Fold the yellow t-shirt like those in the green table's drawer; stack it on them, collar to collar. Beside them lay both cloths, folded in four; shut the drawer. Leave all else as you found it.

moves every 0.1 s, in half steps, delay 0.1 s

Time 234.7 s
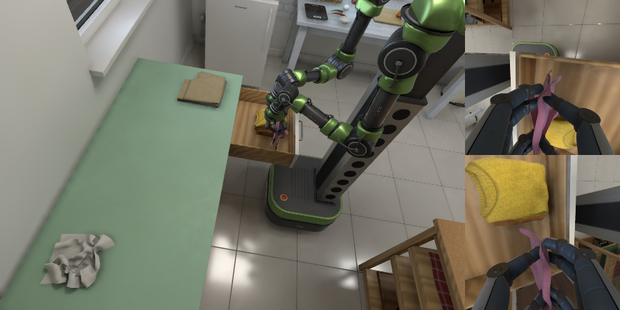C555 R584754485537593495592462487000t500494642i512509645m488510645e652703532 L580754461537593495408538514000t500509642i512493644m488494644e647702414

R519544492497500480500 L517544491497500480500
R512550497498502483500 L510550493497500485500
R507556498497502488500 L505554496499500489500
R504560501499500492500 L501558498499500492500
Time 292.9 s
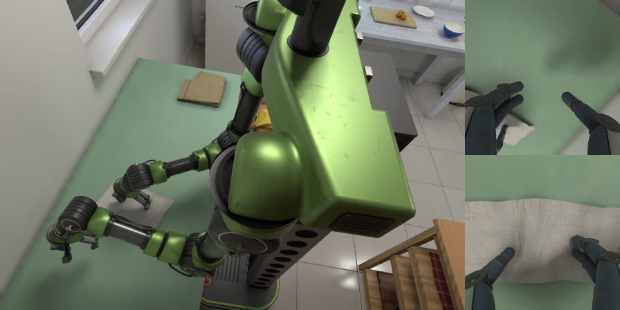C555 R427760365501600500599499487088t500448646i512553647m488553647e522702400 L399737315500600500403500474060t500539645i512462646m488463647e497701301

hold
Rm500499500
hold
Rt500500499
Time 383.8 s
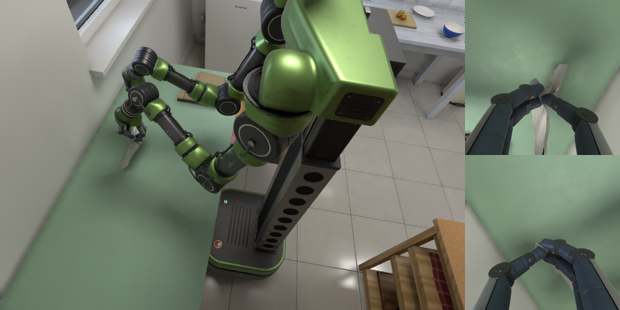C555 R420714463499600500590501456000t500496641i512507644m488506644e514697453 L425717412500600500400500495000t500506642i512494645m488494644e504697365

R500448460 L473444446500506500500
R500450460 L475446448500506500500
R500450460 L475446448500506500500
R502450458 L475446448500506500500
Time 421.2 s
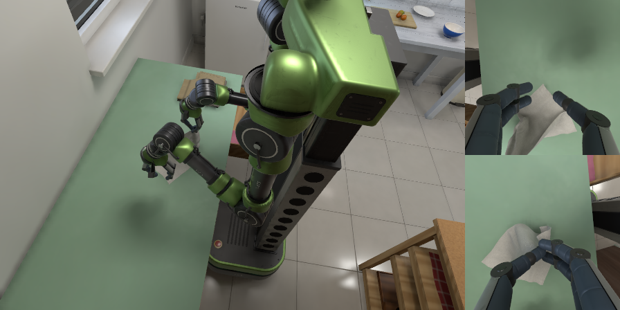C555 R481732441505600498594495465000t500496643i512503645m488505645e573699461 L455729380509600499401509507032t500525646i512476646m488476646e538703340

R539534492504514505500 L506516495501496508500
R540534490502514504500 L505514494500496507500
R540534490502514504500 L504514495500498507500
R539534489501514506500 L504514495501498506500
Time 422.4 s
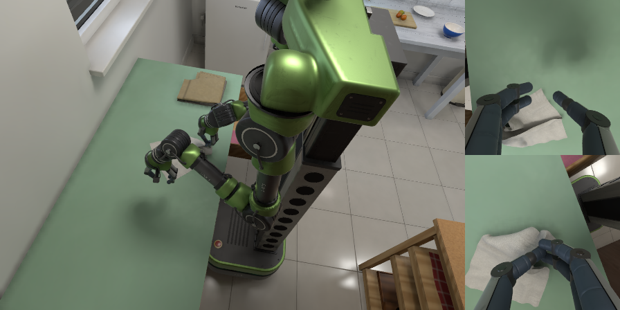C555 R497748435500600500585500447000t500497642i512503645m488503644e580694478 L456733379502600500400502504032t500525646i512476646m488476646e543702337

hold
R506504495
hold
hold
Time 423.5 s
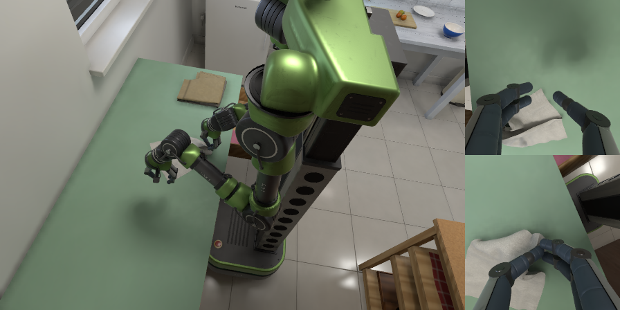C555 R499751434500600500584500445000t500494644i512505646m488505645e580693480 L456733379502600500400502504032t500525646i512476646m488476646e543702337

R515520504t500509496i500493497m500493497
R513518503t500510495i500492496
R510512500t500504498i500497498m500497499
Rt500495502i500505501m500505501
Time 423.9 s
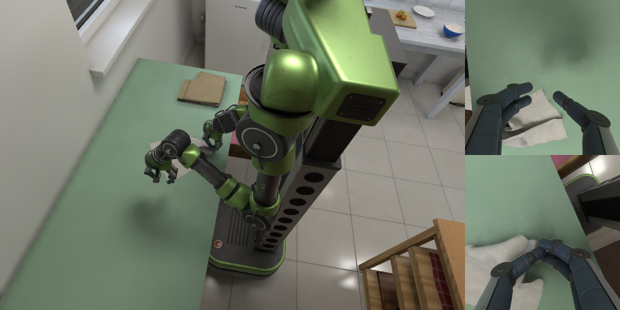C555 R501754435500600500584500445000t500497643i512503645m488504645e580692482 L456733379502600500400502504032t500525646i512476646m488476646e543702337

Rt500490503i500509502m500508502
hold
Rm500505501
hold
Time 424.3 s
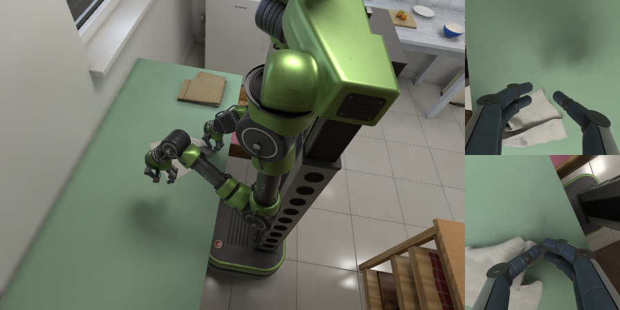C555 R501755434500600500584500445007t500487646i512512647m488511647e580692482 L456733379502600500400502504032t500525646i512476646m488476646e543702337

hold
Rt500496500i500504500m500505500
hold
hold
hold
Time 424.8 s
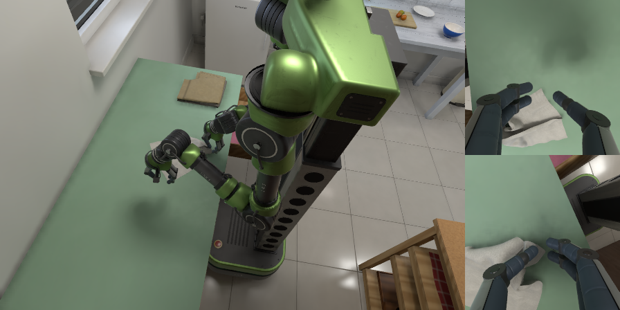C555 R501755434500600500584500445015t500484646i512515647m488516647e580692482 L456733379502600500400502504032t500525646i512476646m488476646e543702337

Rt500495500i500505500m500504500
Rm500504500
hold
hold
hold
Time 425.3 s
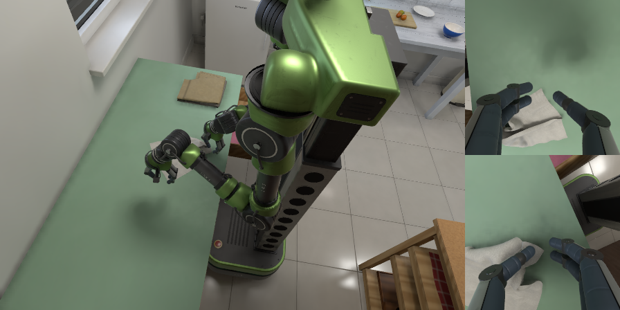C555 R501755434500600500584500445024t500479646i512520647m488520647e580692482 L456733379502600500400502504032t500525646i512476646m488476646e543702337

hold
R500496500
R500480500500498500500
R497462500500496500500 L502500501t500495500i500504500m500504500
R492442501500492500500 L503502502502496501500
R483434502500490500500t500502500i500498500m500499500 L502504507500490503500t500495500i500504500
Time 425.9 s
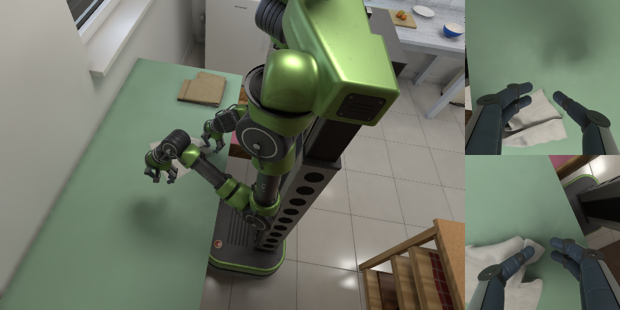C555 R501751435500600500584500446024t500479646i512520647m488520647e581692482 L456733379502600500400502504029t500523646i512478646m488477646e543702337

R468448503500486500500t500506499i500495499m500496499 L504508511500482500500t500497500i500503500m500504500
R452468503500484500500t500502500i500498500m500499500 L505510516500476500500t500496499m500502500
R436488504500482500500m500499500 L505512519500474500500t500499500i500500501m500500501
R425496506500482500500 L507514520500472500500t500497499i500502500m500501500
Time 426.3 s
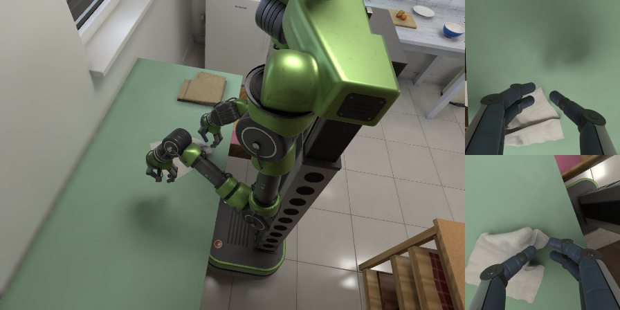C555 R496744435500600500588500453018t500482645i512517646m488518646e581694475 L457735381502600500400502494020t500518645i512481646m488481646e542702336

R417498507500482500500 L506516522500472500500t500501500i500501500
R410498506500482500500 L506518522500472500500
R407498507500480500500 L506518522500472500500m500501500
R402498506500480500500 L506518522500474500500
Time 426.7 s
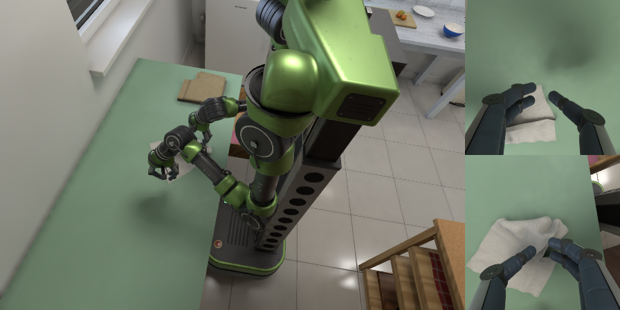C555 R483743436501600500592499462020t500481646i512517647m488518647e574699465 L457737385502600501402502479020t500519645i512482647m488482646e539703337

R401498507500480500500 L505518524500474500500
R401498507500482500500 L506520525500474500500
R401498507500482500500 L506526528500472500500
R405500505500482500500 L507530530500472500500
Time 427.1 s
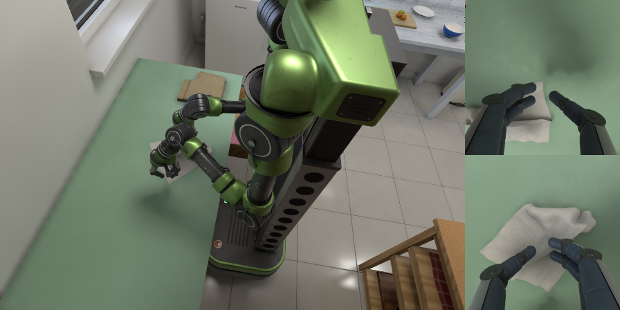C555 R467743437502600500596498472020t500481646i512517647m488518647e562702457 L458741389502600501406502465020t500519645i512482647m488482646e537703339

R410502506500482500500 L507534533500472500500
R416508504500482500500 L506536535500472500500
R424524504500486500500 L508540536500472500500
R430538502500488500500 L508540536500474500500
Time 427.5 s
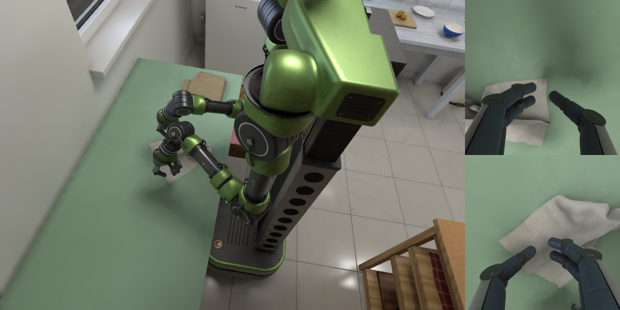C555 R452744438502600500598498482020t500481646i512517647m488518647e550703453 L459746394502600501413502451020t500519645i512482647m488482646e533703342

R439548501499490502500 L507540533501476498500
R449546501499492502500 L505534529501478498500
R460540502499494502500 L505528524500482500500
R472528501500494500500 L505520516500488500500
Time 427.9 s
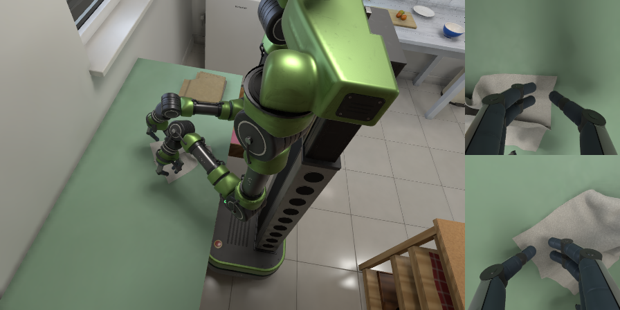C555 R442752438503600500599497487020t500481646i512517647m488518647e542703452 L460752399502600501420502440020t500519645i512482647m488482646e530703345

R484516501
hold
hold
L502500501
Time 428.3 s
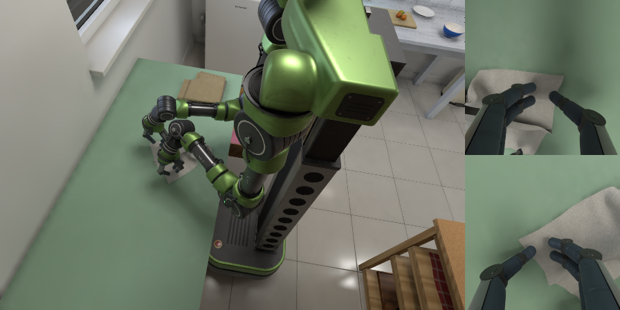C555 R439755438503600500599497489020t500481646i512517647m488518647e540703451 L460755401502600501423502437020t500519645i512482647m488482646e529703346

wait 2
R501502498 L503502500
R500506500 L501506498
R500514500 L502514497
R500520500 L502520497
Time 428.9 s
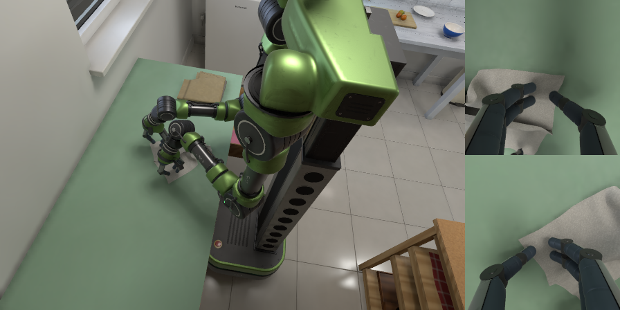C555 R439755438503600500599497489020t500481646i512517647m488518647e540703451 L460755401502600501423502437020t500519645i512482647m488482646e529703346

R500524500 L504524495
R499524502 L502524497
R499520502 L502520497
R500514500 L501514498
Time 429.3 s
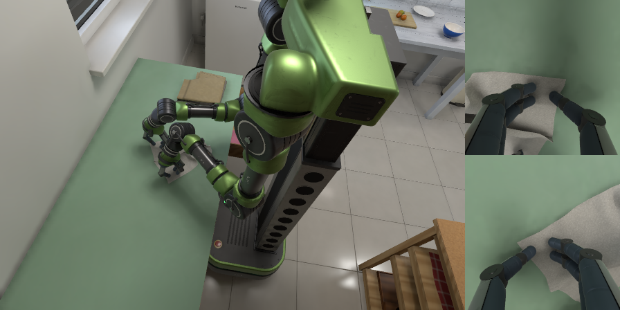C555 R439759439503600500599497489020t500481646i512517647m488518647e540703451 L460759400502600501423502437020t500519645i512482647m488482646e529703346

R500508500 L501508498
hold
L501506498t500501501
Rt500498501
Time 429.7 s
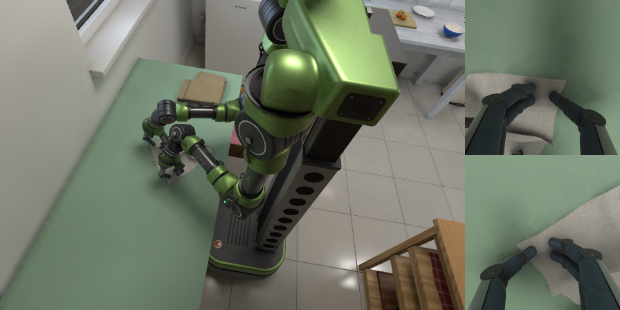C555 R438760439502600500599498489018t500482645i512518647m488518647e540703451 L460760400501600501423502437019t500518645i512482646m488482646e529703346

hold
Rt500497501
Ri500501500
Rt500496501 Lt500502502
L502506497t500503502
R500506497 L500506490
R495506494500502500500t500495501 L495508481501504498500
R487506487500504500500t500495502 L488508466501508498500
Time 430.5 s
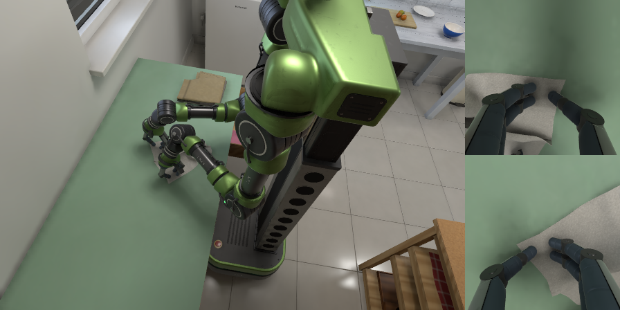C555 R438760438502600500599498489019t500482645i512518646m488518646e539703451 L460760400501600501422502437018t500517645i512482646m488482646e530703345

R483506482500506500500 L483506457501510498500t500505502
R480506480501506498500 L478506450500512500500t500506502
R480506480500506497500 L476506449498512499500t500507502
R481506483500506497500t500495502 L473506449498512499500t500508502
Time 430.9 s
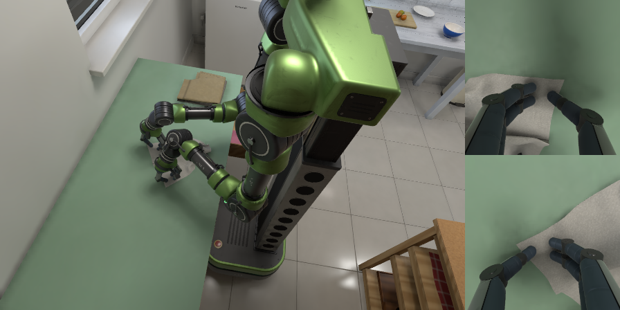C555 R435760436502600500599498486019t500482645i512518646m488518647e536702450 L456760393501600502419502442017t500516645i512482646m488482646e532703343

R479506484498506499500 L471506452498512499500
R481506485500508500500 L470508454500514500500t500508502
R480506487500508500500 L469508456500514500500
R481506488501508498500i500499500 L469508458500514500500t500507502
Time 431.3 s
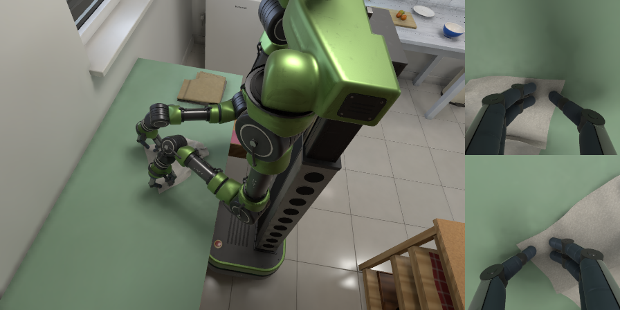C555 R432760434502600500598498482020t500482645i512518646m488518647e532702449 L451760386501600501415502448019t500518645i512482646m488482646e534703342

R481506488500508497500 L466508462500514500500
R480506490500508497500t500494502 L464508465501514498500t500507502
R480506490498508499500 L463508466500514497500
R482506491498508499500 L462508471500514497500
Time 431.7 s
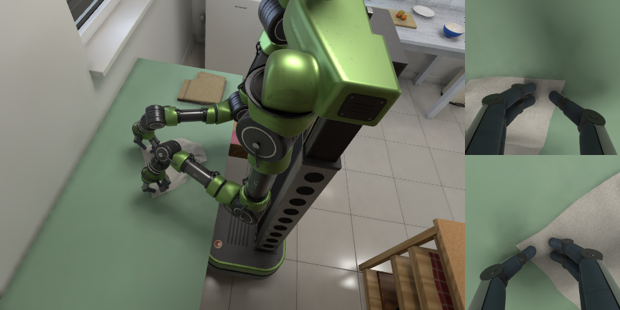C555 R428760432502600500597498478020t500481646i512518646m488518647e528701448 L446760381501600502411502454020t500519645i512482646m488482646e534703342

R483506492500510500500 L462508474498514499500
R484508495501510498500 L460508477500516500500
R485508496501510498500 L459508481500516500500
R485506496500510497500 L455508483500516500500
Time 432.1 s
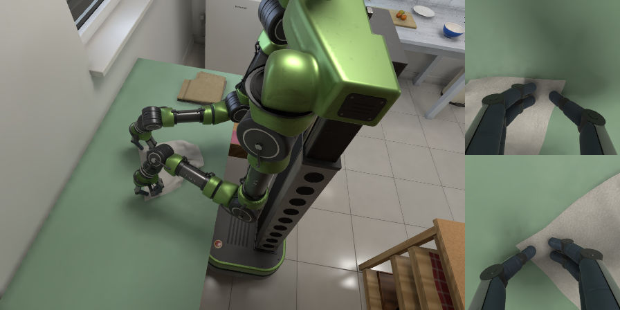C555 R425760431502600500596498473020t500481646i512518646m488518647e525700447 L440760377501600501408502462020t500519645i512482646m488482646e532703344

R487506497498512499500 L453508486498518499500
R486506499498514499500 L450508487498518499500
R486506499500516500500t500494501 L449506488500520497500
R484506501501516498500 L446506489501520498500t500507502
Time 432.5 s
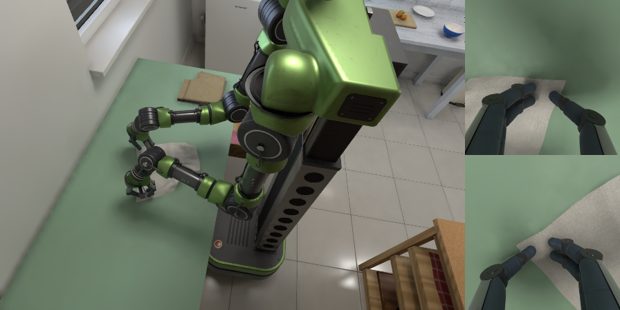C555 R423760431502600499594498466020t500481646i512518646m488518647e522699446 L432760375501600500404502471020t500519645i512482646m488482646e527703346

R486506499501516498500 L445506490501520498500
R484506501501516498500 L443508492500520500500
R483506499500516500500 L442508493500520500500
R482506501498516499500t500494502 L442508496498520499500t500507503
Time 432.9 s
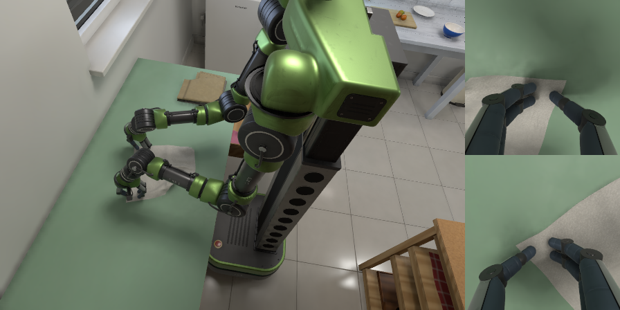C555 R420760431502600499591498458020t500481645i512518646m488518647e519698445 L423760374501600501402502482020t500519645i512482646m488482646e520702348

R482506501498516499500 L442506496498518499500
R479506501498514499500 L446508499498516499500
R478506503501512498500 L447508500501514498500
R475506503501510498500 L452508501501512498500
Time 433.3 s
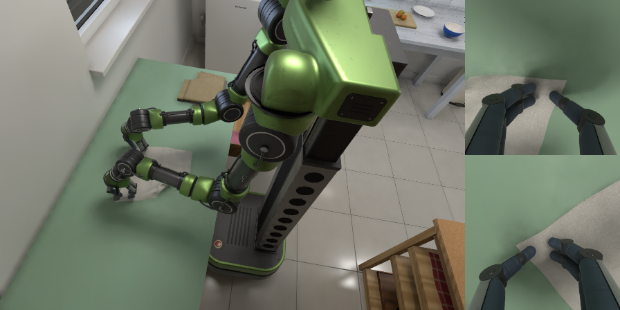C555 R417760431502600498587498451020t500481645i512518646m488518647e515697444 L414759374501600500400501491020t500519646i512482646m488482646e513701350

R474506505501510498500 L453508502501510498500
R471506505t500494502 L455508503498510499500
R470506507500506500500 L456508504498508499500t500506501
R470506507 L458508506498506499500
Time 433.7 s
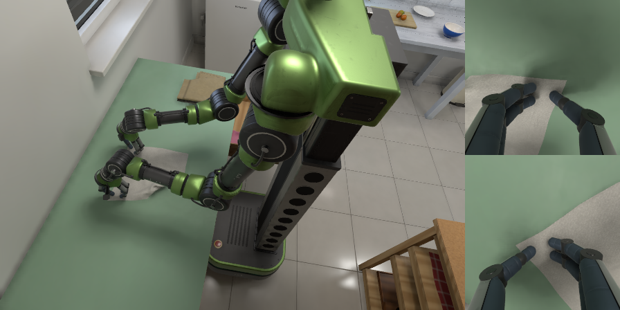C555 R412760431502600499585498448020t500481645i512518646m488518647e509694443 L406759375501600500400501497021t500519646i512482646m488482646e506699351

R467506507498504499500 L459508504500506497500
R467506507498504499500 L458508503
R464506508498506499500 L458508503501504498500
R464506508 L456508504500504500500
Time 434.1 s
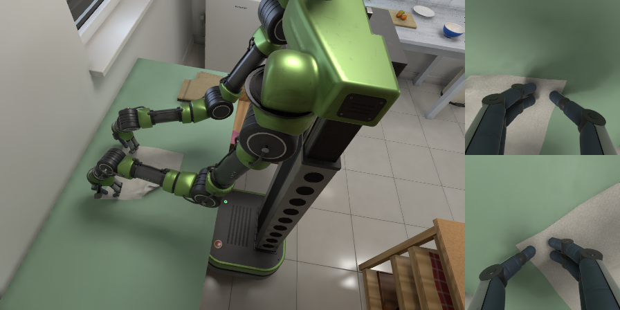C555 R407760432502600498584498446020t500481645i512518646m488518647e504692443 L400760376502600501400502499020t500519646i512482646m488482646e499697353

R464506508501504498500t500494502 L458508506498504499500
R464506508 L458506506498504499500
R464506508 L458506506
R462506506500502500500 L458506506
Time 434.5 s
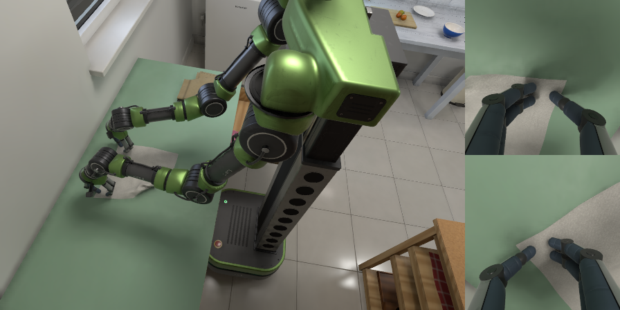C555 R400760433502600499583498445020t500481646i512518646m488518647e497688442 L393760377502600500400502501020t500519645i512482646m488482646e492694354

R464506508 L461506505500502500500
R470506507 L468506503
R480506507 L479506501t500505502
R489506504 L487506500
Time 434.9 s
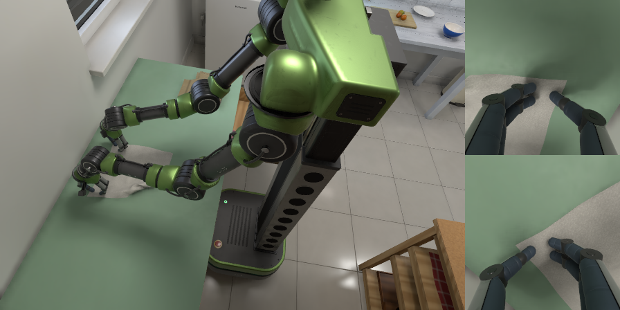C555 R395760434501600499583498444020t500481646i512518646m488518647e491683441 L387760378501600500400501502021t500520646i512482646m488482646e487691355

hold
hold
hold
R504506505 L502508504t500504501
R503506512 L501508508
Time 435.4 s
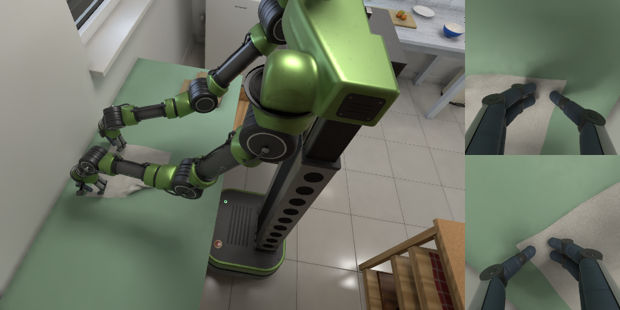C555 R394760434501600499583498444020t500481646i512518646m488518647e490683441 L386760378501600500400501502021t500520646i512482646m488482646e486690356

R504506521 L502508517
R505506526t500495502 L505506524500502497500
R507506530 L505506529
R507506533 L505506529
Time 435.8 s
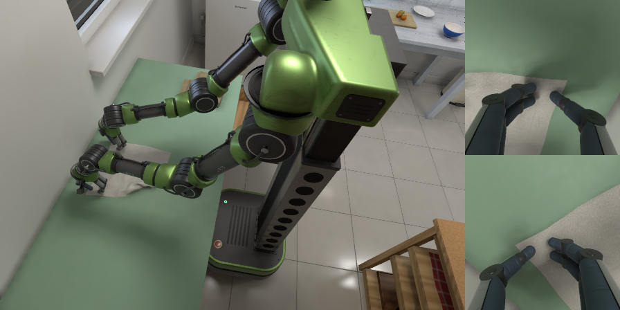C555 R394759436501600499583498444021t500480646i512518646m488518647e491683442 L386760381501600500400501503022t500521646i512482646m488482646e485690357

R506508535t500496501 L505506529500502497500
R506508535 L505508529t500502501
R506508535 L506508532
R507508533t500497501 L506508532498502499500t500501501
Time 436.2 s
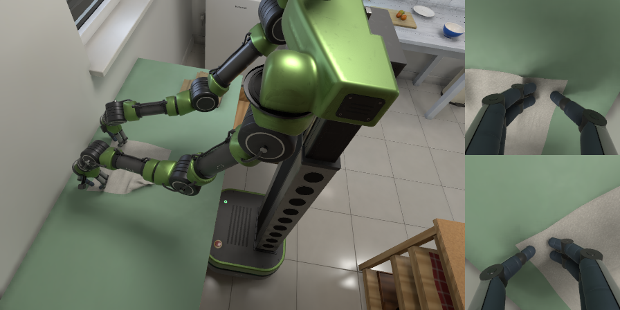C555 R394759441501600499583498444021t500480646i512518646m488518647e492684445 L386760385501600500400501504022t500521646i512482646m488482646e484689359

R506508535 L507506530
R506506535 L505506529t500501501
R506506535 L504506531500502497500
R507506533t500496500 L504506531t500501501
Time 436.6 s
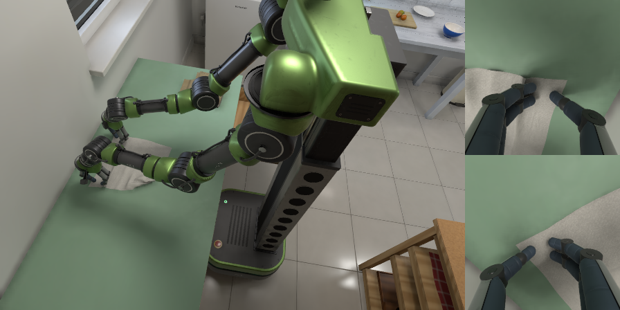C555 R394759446501600499583498444020t500481646i512518646m488518647e492685447 L386760390501600500400501504020t500519646i512482646m488482646e483688361

R507506530 L504506528501502498500
R506506528 L506506525
R506506522t500497501 L505506519
R504506518 L506506515500502497500
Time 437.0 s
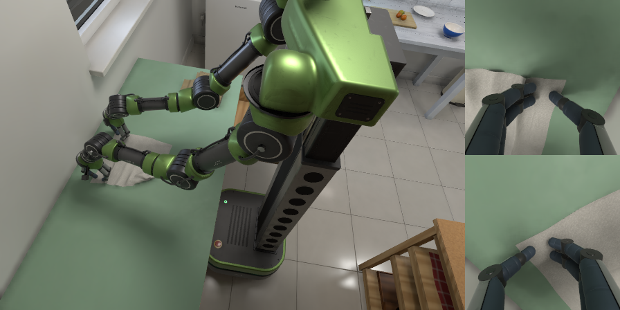C555 R395760450501600499583498444021t500480645i512518646m488518647e493685448 L386760394501600500400501505020t500519646i512482646m488482646e483687362

Rt500501500i500498500m500498500
Rt500504499i500496499m500496499 L504506505
Rt500507498i500494498m500493498
Rm500495498
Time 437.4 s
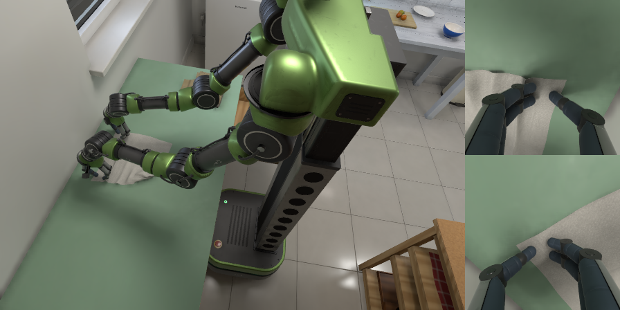C555 R395760452501600499583498444014t500484644i512515646m488515646e493685449 L386760395502600500400502506019t500518646i512482646m488482646e482687363

Rt500502500i500498500m500498500 Lt500503501
R504502501t500499501
Rt500498501i500501501m500501501
R503502500t500497501 L501506498
R500502500 L498506499
R494502498i500502501 L492506497t500504501
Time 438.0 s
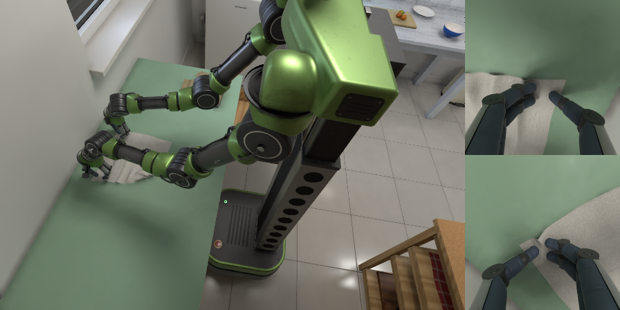C555 R395760452502600499583498444010t500486644i512512645m488513645e493685449 L386760395502600500400502506019t500518645i512482646m488482646e482687363

R491502495t500497501m500502501 L485506493
R486502495 L480506493
R485504493t500498501 L480506490
R485504493 L483506492
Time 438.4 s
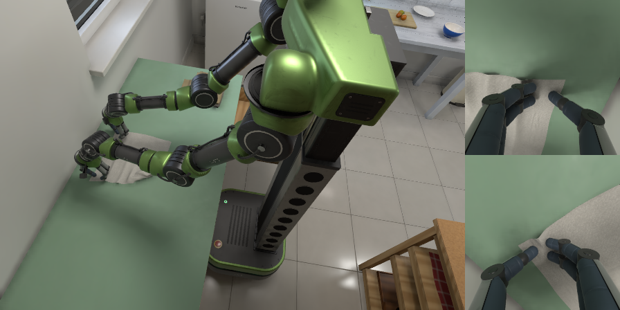C555 R393760451502600499583498444013t500484644i512514646m488514646e490683448 L383760395502600500400502506019t500518645i512482646m488482646e479685364

R489504494 L488506493
R495504496 L492506494t500506502
R497504498
L500506497
